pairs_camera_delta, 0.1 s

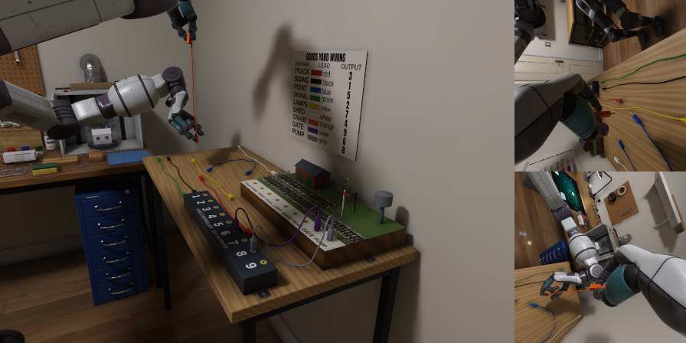R -227 -457 1137, 20 72 66, -87 -17 45, 0, tips 23 46 153, 26 72 155, 9 56 79. L -234 -142 1297, 68 73 9, 33 -42 85, 17, tips 21 -32 153, 23 -85 155, 9 -54 92. Base. Camera 445, 1 -94 -33

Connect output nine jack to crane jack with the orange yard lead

R: position x=+0 y=+0 z=+0 thumb thumb_x=+5 thumb_y=+20 thumb_z=-7 index index_x=+3 index_y=-21 index_z=-8 middle middle_x=+0 middle_y=+0 middle_z=+0 | L: position x=-2 y=+0 z=-1 rotation rx=+0.0 ry=-0.1 rz=+0.1 grip=-4 thumb thumb_x=+0 thumb_y=-3 thumb_z=+0 index index_x=+0 index_y=+4 index_z=+0 middle middle_x=+0 middle_y=+0 middle_z=+0 | base forward=+0 left=+0 turn_left=+0.0
